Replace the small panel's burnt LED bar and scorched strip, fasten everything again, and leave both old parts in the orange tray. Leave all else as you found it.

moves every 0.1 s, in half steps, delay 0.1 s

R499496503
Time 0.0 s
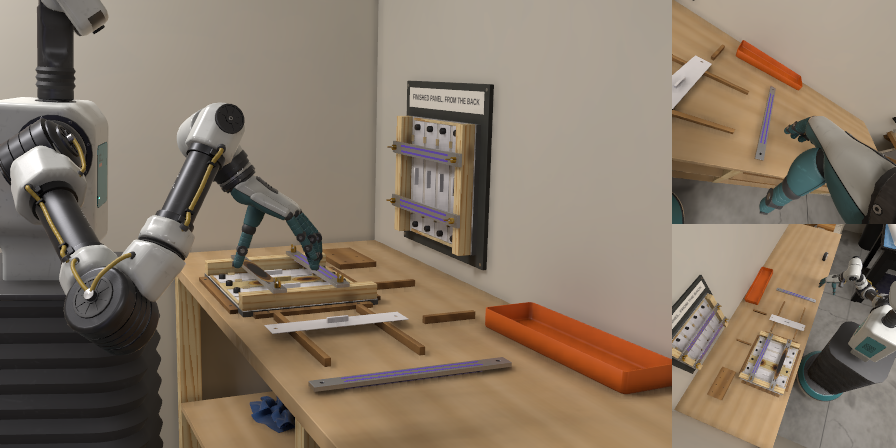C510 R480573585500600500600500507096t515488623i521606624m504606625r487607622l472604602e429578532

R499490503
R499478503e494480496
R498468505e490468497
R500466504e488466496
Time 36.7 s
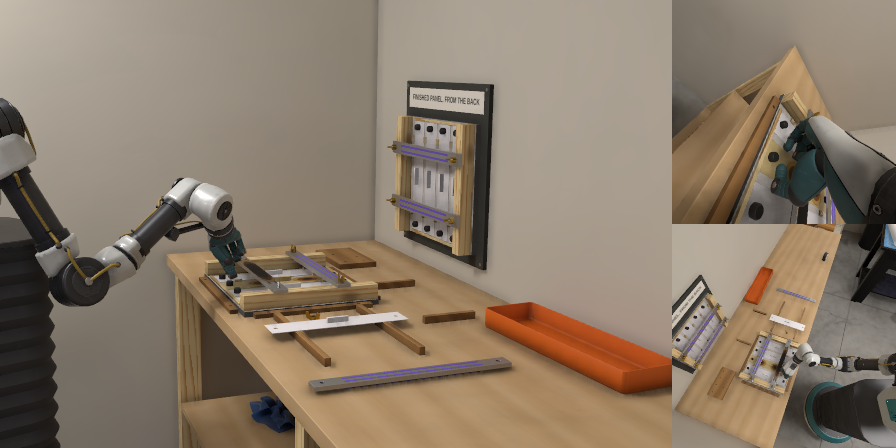C510 R444617734536593511471500596012t517528607i517566608m507544574r490540566l479539559e377603666

hold
hold
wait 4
R498506501
R500516500
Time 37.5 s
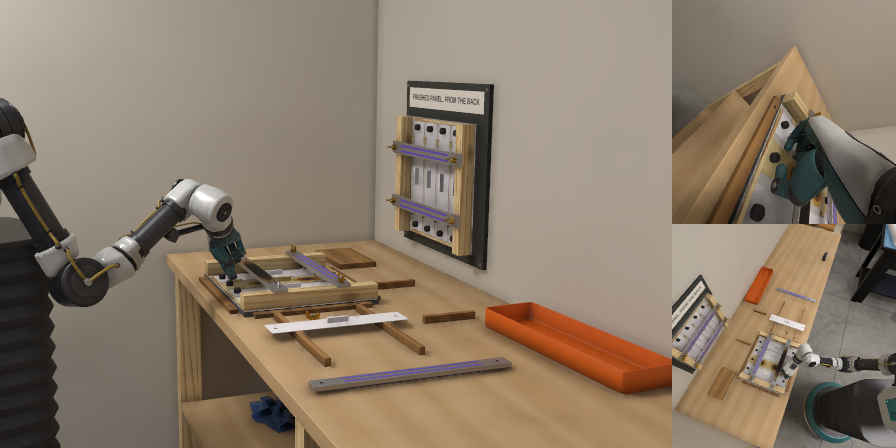C510 R444617734536593511471500596012t517528607i517566608m507544574r490540566l479539559e377603666

R498522501
R498518501
hold
hold
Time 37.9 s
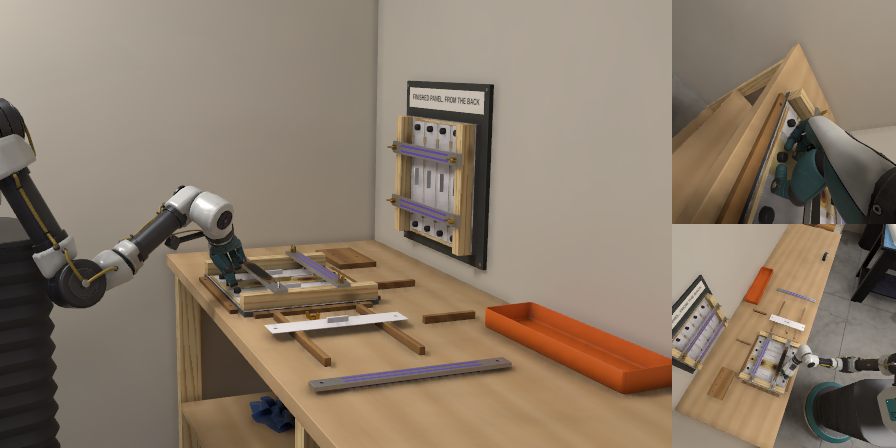C510 R444622734536593511471500596011t517528607i517566608m507544574r490540566l479539559e376603666

hold
Rt500505500i500495500
hold
hold
Rt500501500i500495500
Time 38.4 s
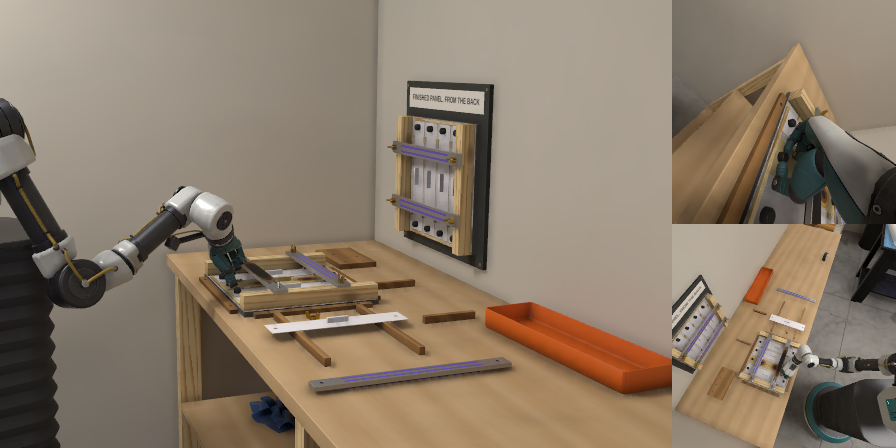C510 R444622734536593511471500596006t517531607i518563608m507544574r490540566l479539559e375604666

Rt500497499
Rt501501498i501497498
Rt501512493i502489493m500500498r500500498l500501498
Rt502521489i504481487m500500497r500500497l501500497
Rt502521489i504481487m500500497l501501497
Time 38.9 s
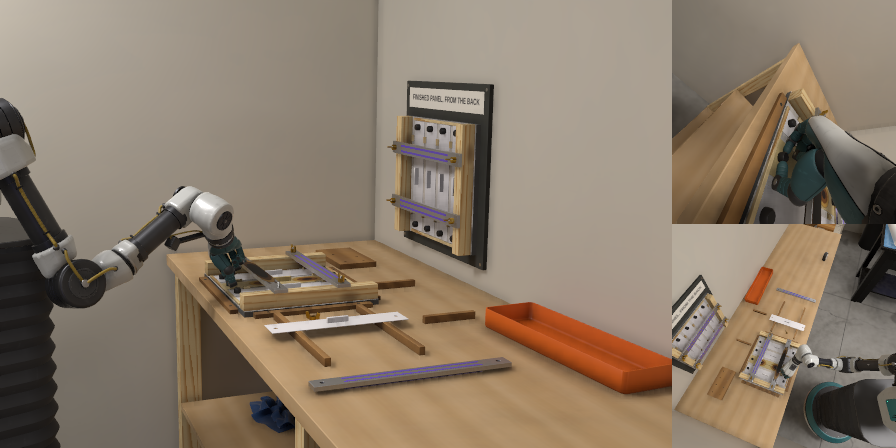C510 R444622734536593511471500596003t518533605i518559607m507544573r490540565l479539559e375604666

Rt502517491i504482489m500500497r500500497l501501497
Rt502515493i503484491m500500497r500500497
Rt502514493m500500497l500500498
R498498501t501510495i502488494m500500497r500500497l500500498
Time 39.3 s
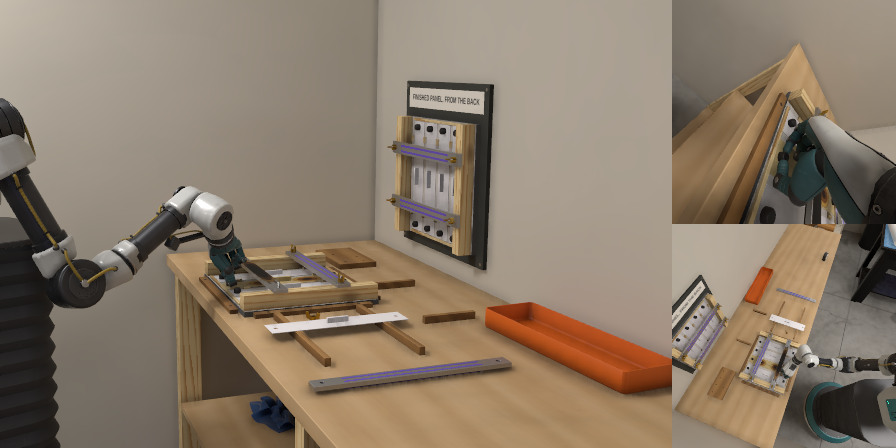C510 R444622734536593511472500596003t517534606i518559607m507544569r490540561l479540555e375604666

Rm500500497l500500498
Rt502511494i503487493m500500497r500501497l500501498
Rt502514492i503485491m500500497l500501498
Rt502516491i503483489
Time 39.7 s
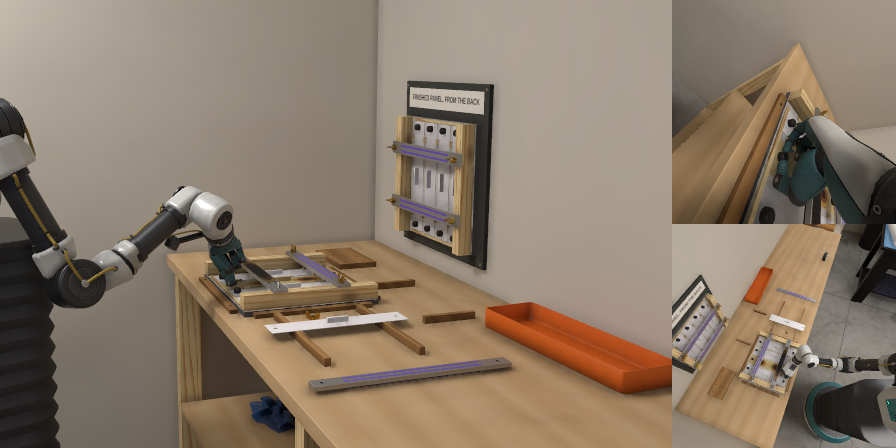C510 R444622734536593511472500596003t518534606i519559608m507544566r490540558l479540553e375604666

Rt502519489i501481487m500501498r500501499l500501499
Rt503521487i503479485
Rt504523485i505477484r499501499
Rr499501499
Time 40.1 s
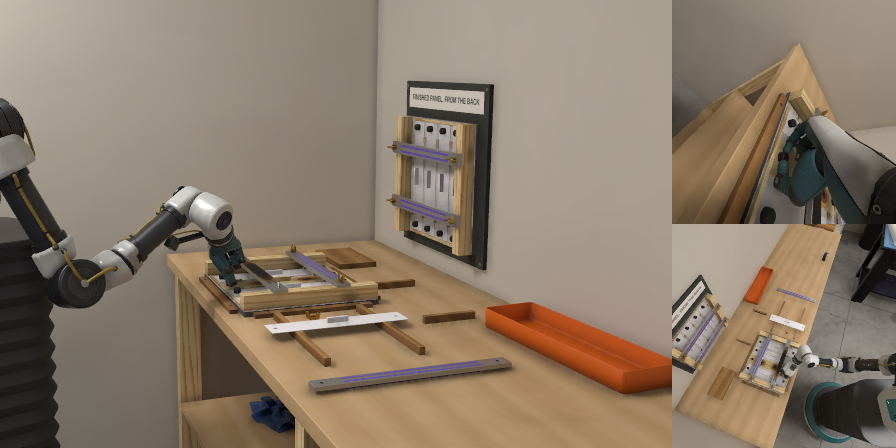C510 R444622734536593511471500596003t517534606i518559608m507545563r490542557l478542551e375604666

hold
Rr500501499
hold
R500496500
R500492500
R500490500
R498486501
R498484501
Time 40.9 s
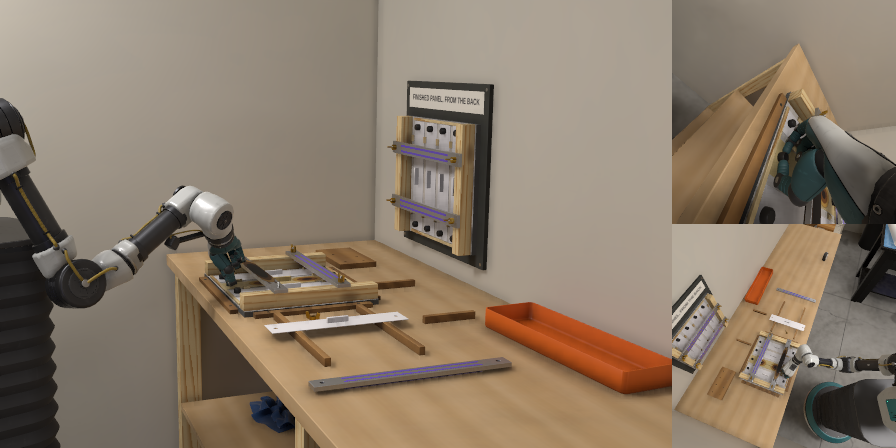C510 R444622734535593511471500596003t517534606i518559608m507545563r490543556l478542551e376603666

R500480500
R498484501
Rt504519487i505480485l500500499
Rt503515491i504484489m500501498r500501499
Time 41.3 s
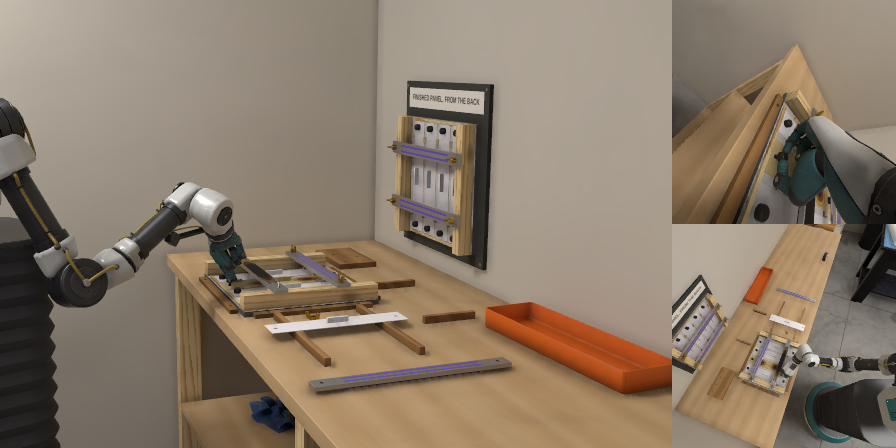C510 R445619734536593511471500596003t517534606i518559609m507545563r490543556l478542551e376603666

Rt502511494i503488492
Rt501510495m500500499
Ri502489493m500500501
R497494499t501509495i499490493
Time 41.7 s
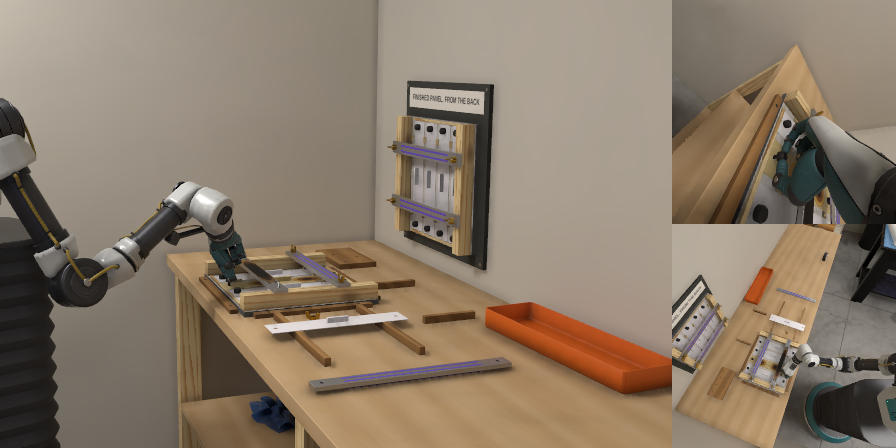C510 R445619734536593511471500596003t518534606i521559608m507546561r490543555l478542550e376603666

R498482501t502507496i499492495m500500501
R501468502t502505497i501494496r500500501
R513450512500502500500t501504498i501495497
R529440521500506500500t500503499l500500501
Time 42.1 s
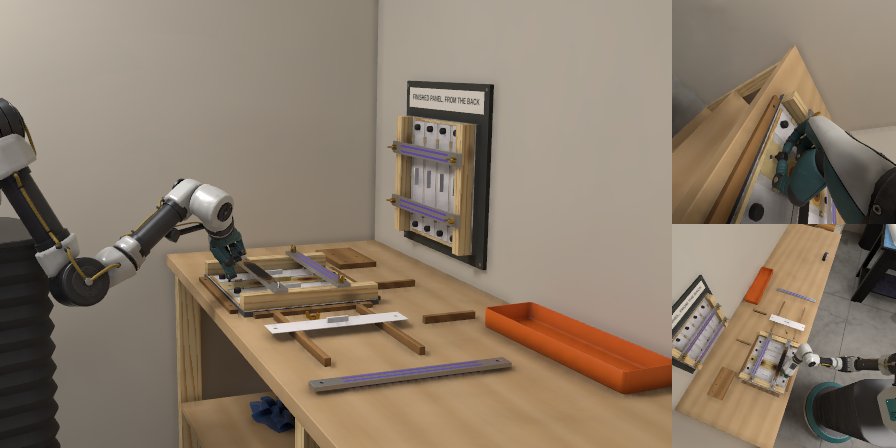C510 R445616734536593511471500596004t519534606i519559608m507545562r490543555l478542550e377602667

R550438537500510500500t500502499
R567444547500514500500i501496498
R568454549500514500500m500499501l501500501
R557466543500512500500r500499501
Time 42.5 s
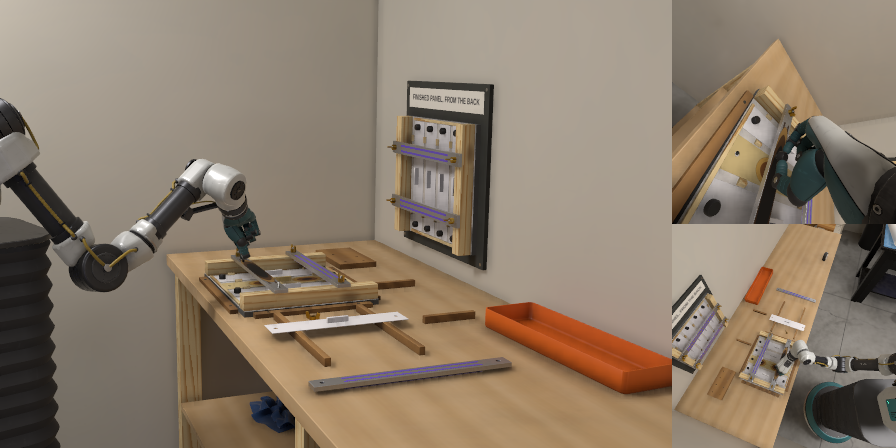C510 R454606740536593509477500597004t519533606i518559608m507545562r490543556l478542551e386596677

R541476529499510498500t500503498
R524484519t500504498i500495498r499500500
R509490507t500502499i500497499
Rm500500501l500499500
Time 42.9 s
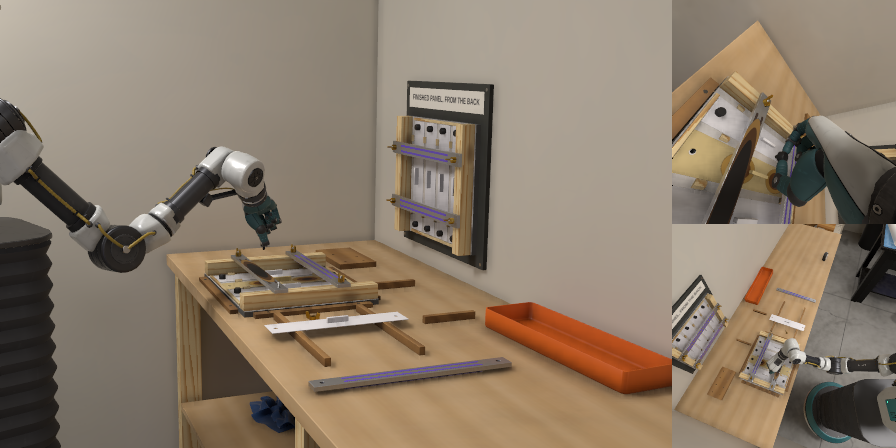C510 R463601746536593506484500599004t518533606i519559608m507544563r490543557l478542552e391589686

R498496501m500500502r500499501l501499501
hold
hold
hold
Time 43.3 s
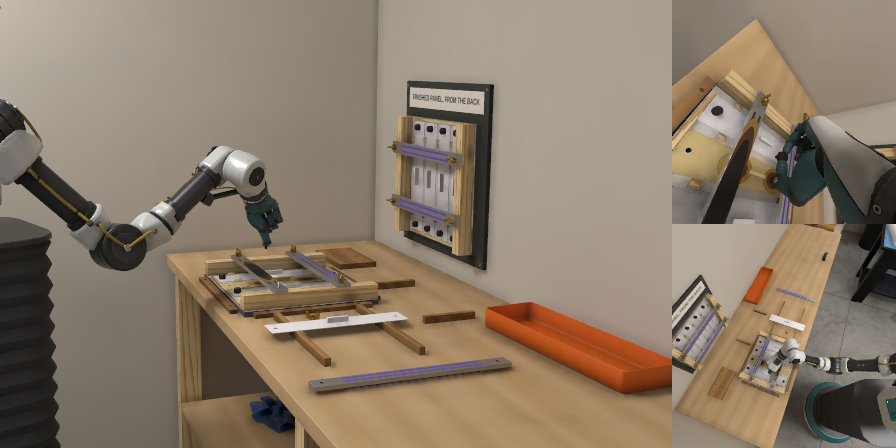C510 R464601747537593506484500599004t518533606i518559608m507544564r489542557l478541552e391589687

B501499501
B505494507
B513486518
B523475532
B533466544
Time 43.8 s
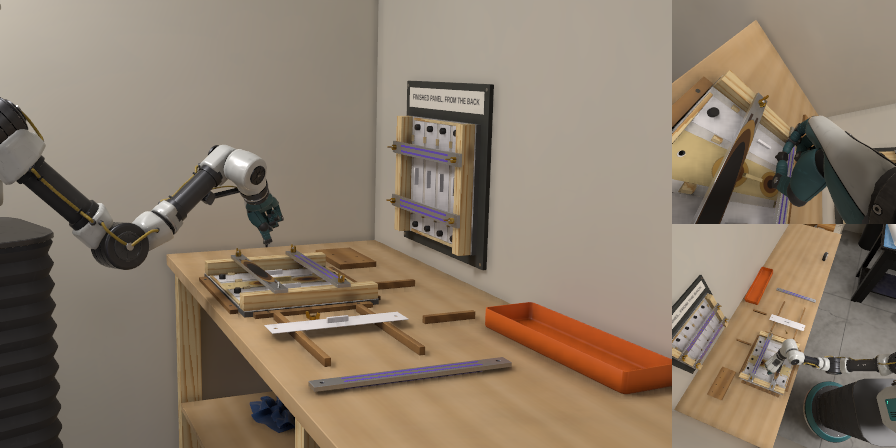C510 R464600749537593506483500599004t518533606i518559608m507544565r490542558l479541553e395589688

B540458554
B544455558
B545455560
B544456559
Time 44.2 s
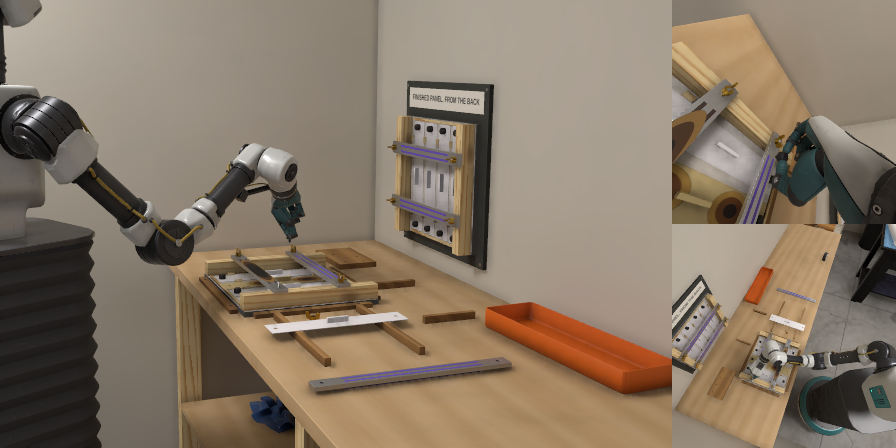C510 R479601770535593512468500595004t518533606i518559608m507544565r490542558l479541553e416589699

B539460554
B533466544
B524475533
B514485519
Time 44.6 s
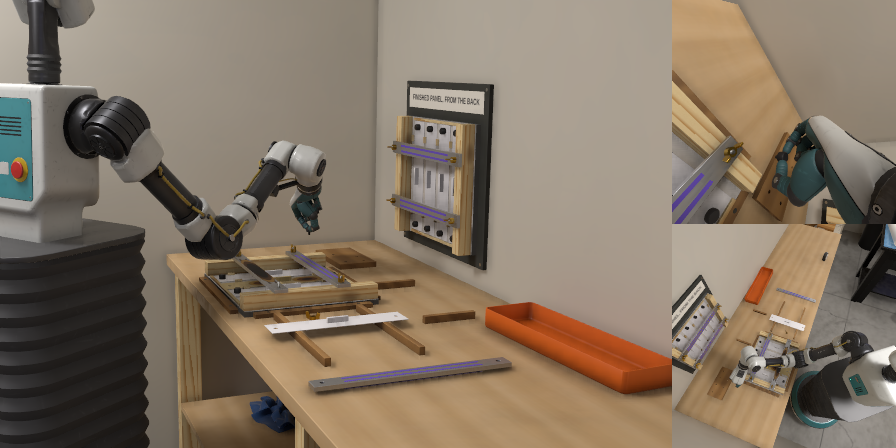C510 R488601795533593517454500589004t518533606i518559608m507544565r490542558l479541553e437589715

hold
hold
hold
hold
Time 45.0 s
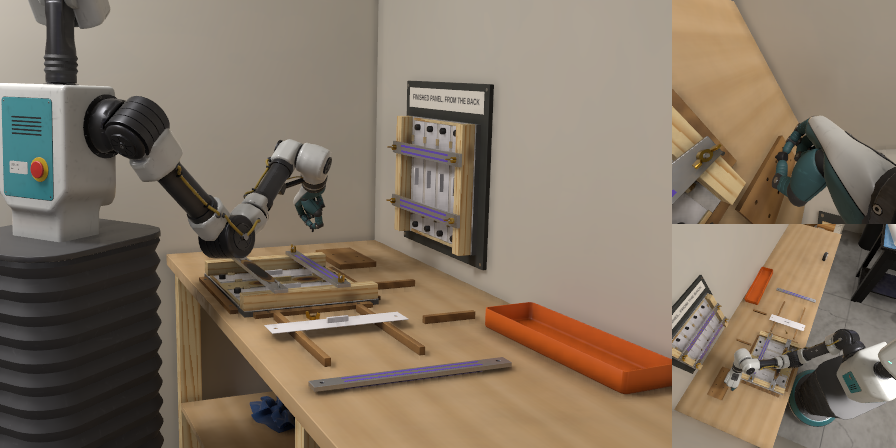C510 R489600800533593518451500587004t518533606i518559608m507544565r490542558l479541553e441590718

hold
hold
hold
hold
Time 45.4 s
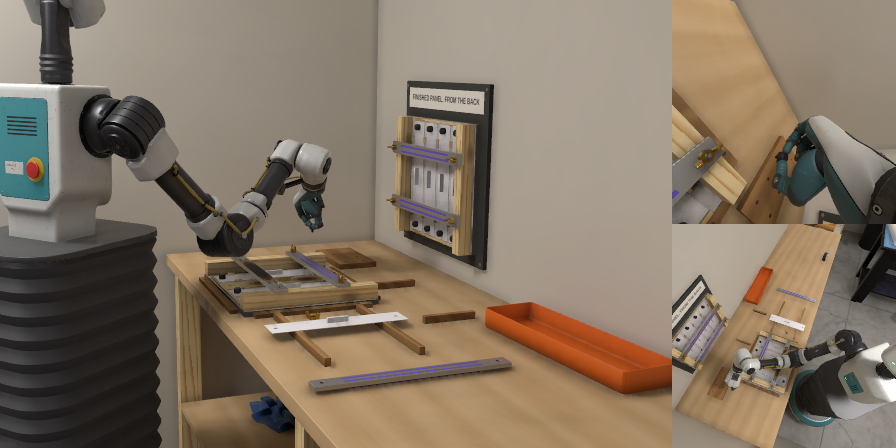C510 R490601800532593518451500587004t518533606i518559608m507544565r490542558l479541553e442589718

hold
hold
Rt499501499m500500501r500500501l500500501
R501500502
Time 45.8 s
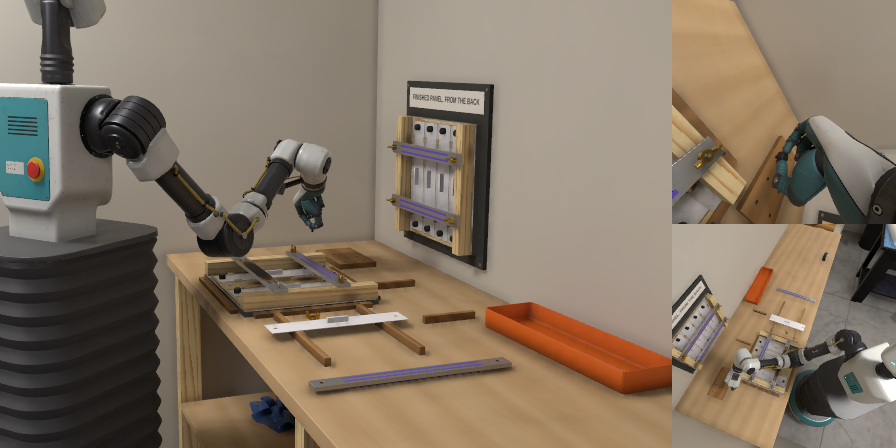C510 R489601800533593518451500587004t518533606i518559608m507544565r490542558l479541553e442589718

R505504509500502500500
R513514523500506500500
R526530540500508500500
R535544553500512500500
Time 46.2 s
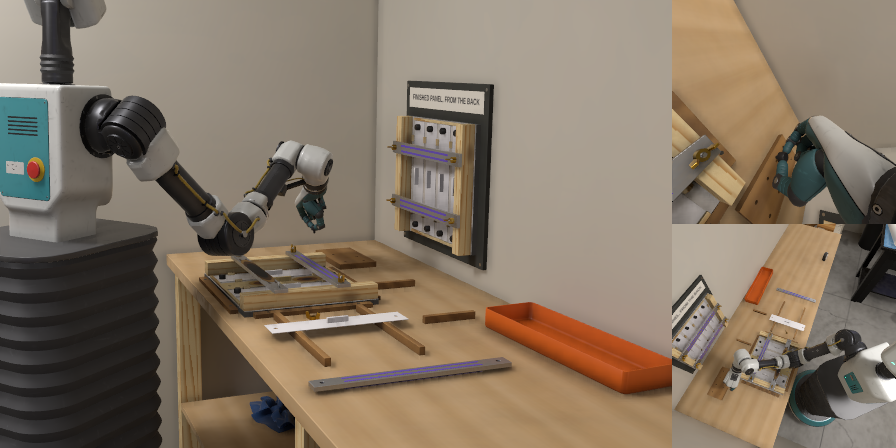C510 R491602802533593518452500588004t518533606i518559608m507544566r490542559l478541553e442588720

R540548562500514500500t500502499i501496498
R540546560501514497500t500503498i501495497m500500499r500500499l501500499
R534538549501510497500t500504498m500500498r500501498
R524528536501508497500i501494497l500501498
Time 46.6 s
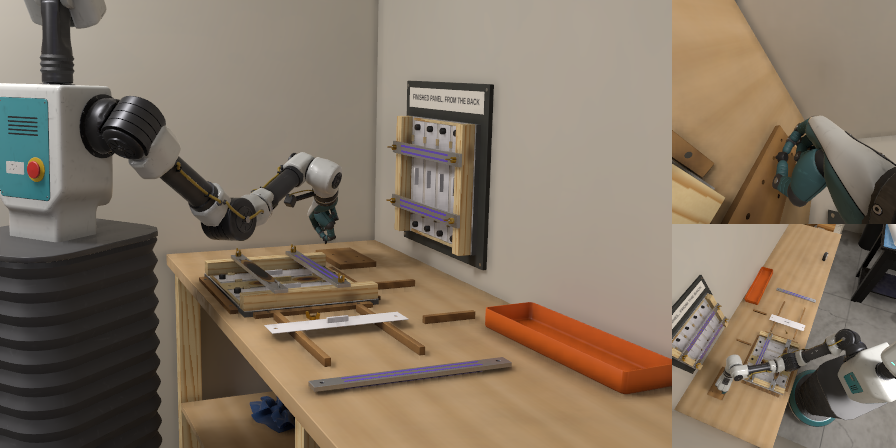C510 R499612814534593515460500592004t518533606i518559608m507544566r490542559l478541553e443580728

R514516520t500505497m500500498r500501498
R504510509i501493497
Ri501494498
Rt501502499i501496498
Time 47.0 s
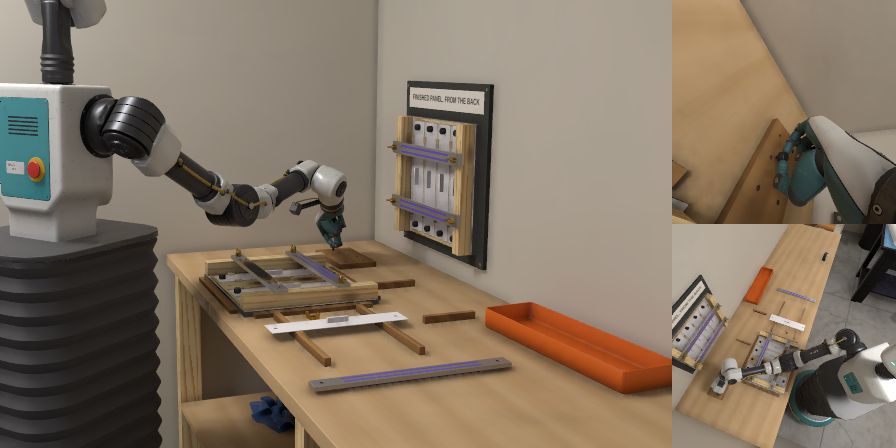C510 R503617819535593514463500593003t517533606i518559608m507545563r490543556l478542551e444575733

Rt500501499m500500501
Rm500500502r500499501l501499501
Rr500499502
Ri500497499
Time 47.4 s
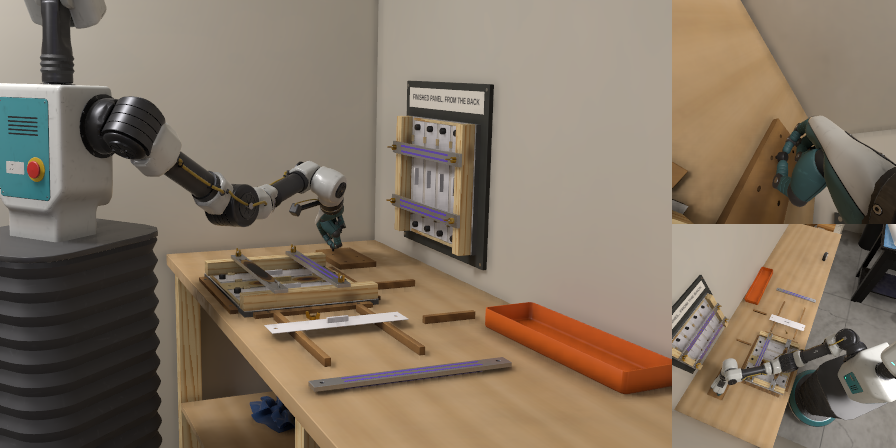C510 R503617819535593514463500593004t518533606i518559608m507544564r490543556l478542551e444575733

hold
hold
R499502498
R499506498500502500500
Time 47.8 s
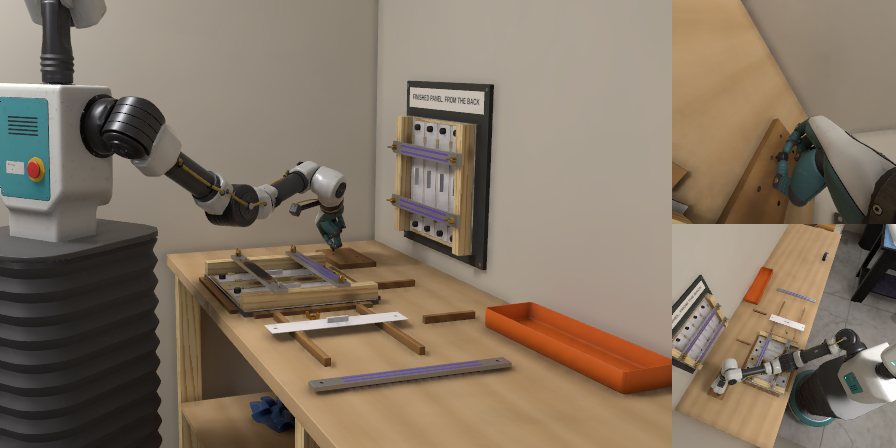C510 R503617819535593514463500593004t517533606i518560608m507544565r490542558l478541552e444575733

R499510498
R497512499
R497512499
R497510499
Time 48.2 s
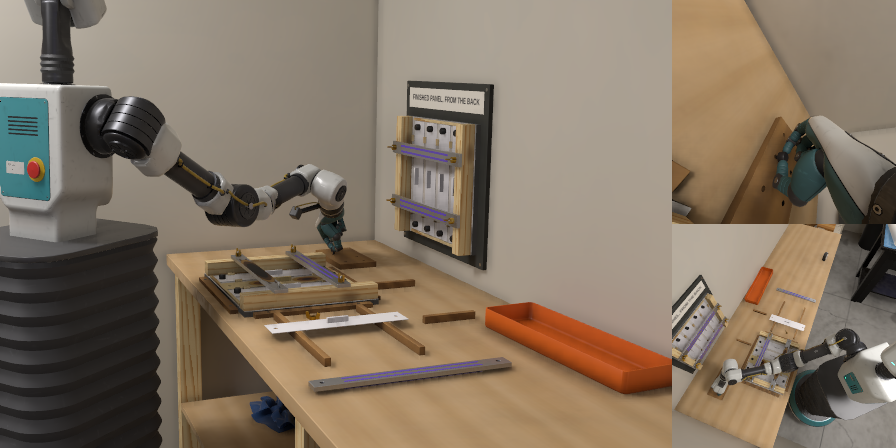C510 R503619819535593513464500593004t517533606i518560608m507544565r490542558l478541552e444575733

hold
hold
hold
Rt500501500i500498499
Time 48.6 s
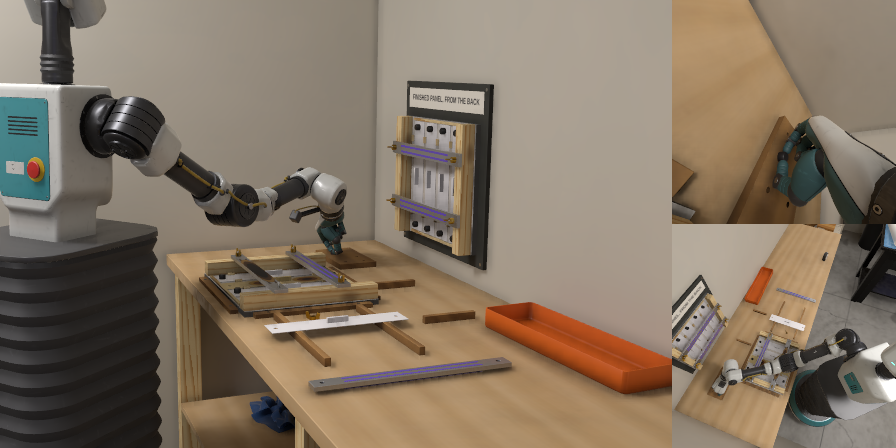C510 R503621819535593513464500593004t517533606i518560608m507544565r490542558l478541552e444575733

Rt501500500i500499500
Rt500498500i500502500
Rt500497501i500503500
Rt500497500
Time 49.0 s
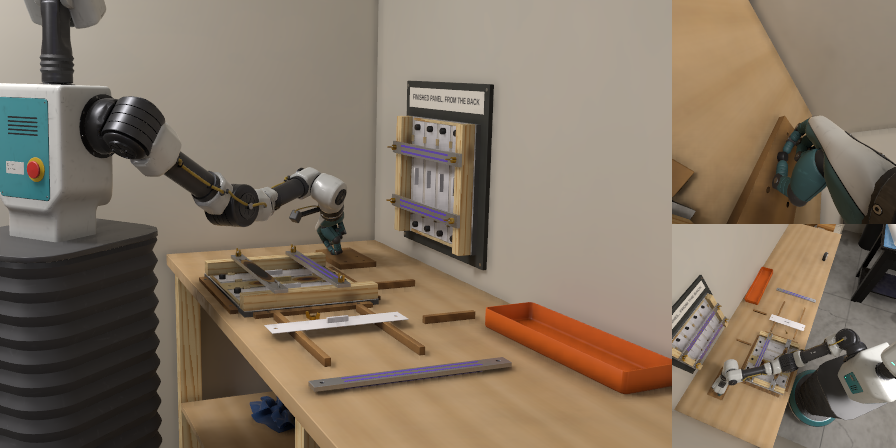C510 R503621819535593513464500593005t518532606i518560608m507544565r490542558l478541552e444575733

Rt500498500
Rt500500499
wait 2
R497484499
R497472497t499498500i499503500
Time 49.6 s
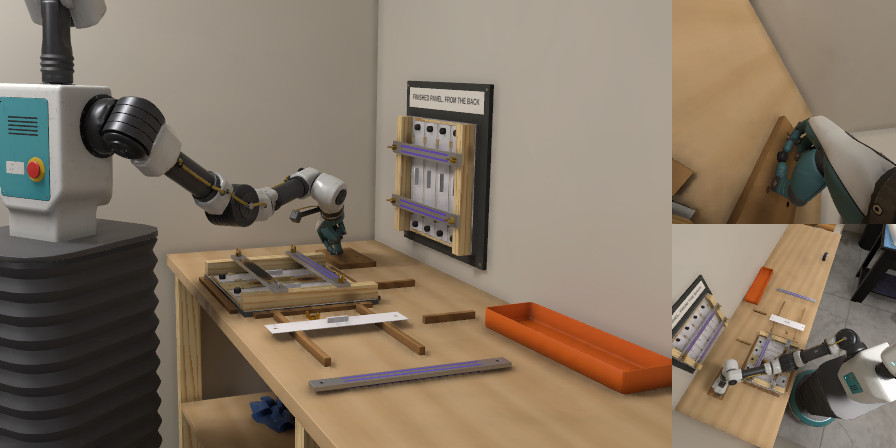C510 R503622819535593513464500593008t518530606i518563608m507544565r490542558l478541552e444575733

R496464489501500502500i499504500m500499503r500500502l500499502
R497466475500502504500m500499506r500498503
R498472449497508508500t500499501i500501500m500500506r500498504l500499505
R497478424496512512500m500500505r500498504
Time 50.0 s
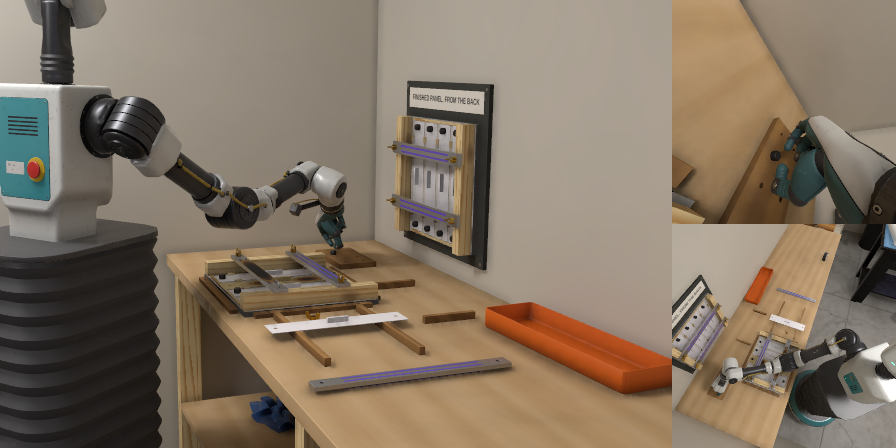C510 R503616817534593513464500593011t517528606i517566608m507543568r490541560l478540554e444576731

R496486405496514517500m499500504l501499504
R497488396494514519500r500500502l501500502
R498492394494514519500r500500502
R497496394494514519500l500500501
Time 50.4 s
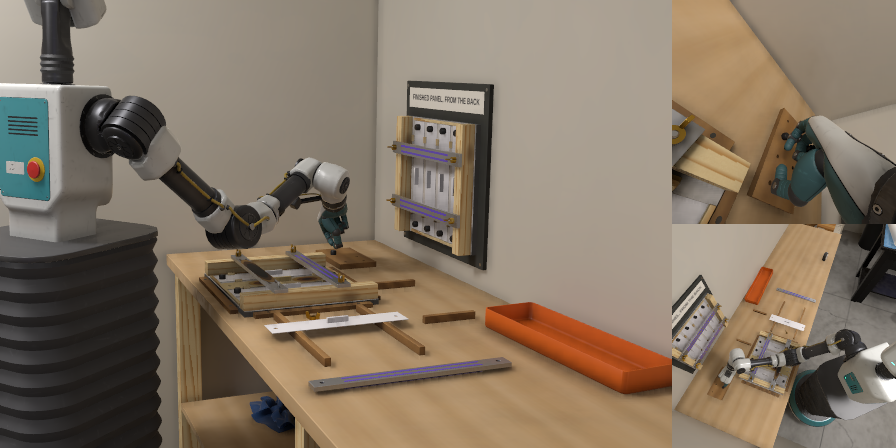C510 R503613800525596508473499596012t517528607i517566608m506543574r490540564l479539559e447586718

R497498394494516519500r500501502
R497498394496516518500
R497502394496514518500
R497504396497514520500
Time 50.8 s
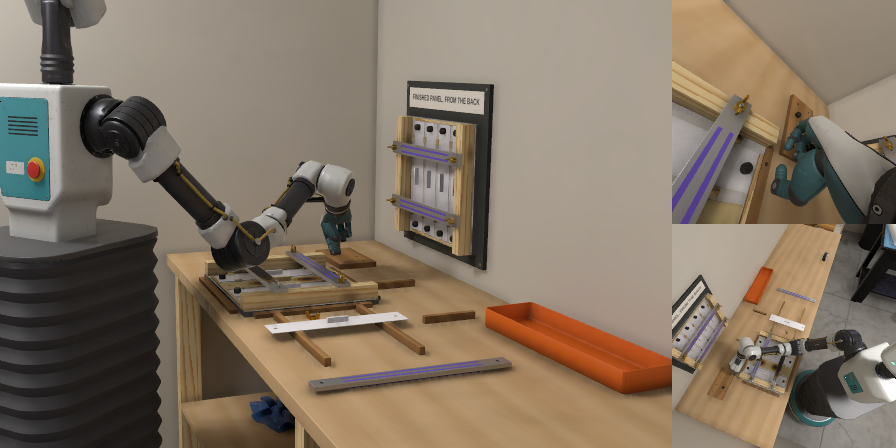C510 R502614778514599503483500599012t517528607i517566608m506543574r490540566l479539559e453592698

R498508409498512518500
R497510424499510513500
R496512450499508509500
R498512471
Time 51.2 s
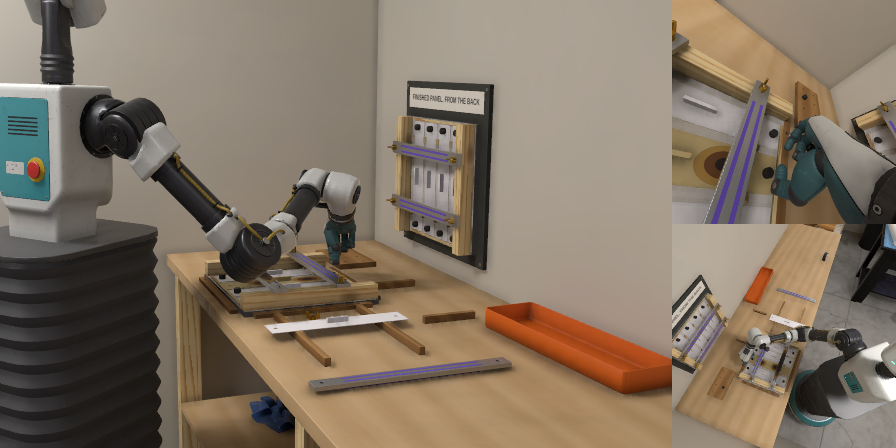C510 R502616760503600501491499600012t517528607i517566608m506543574r490541566l479539559e460589674

R498508490500502504500
hold
hold
hold
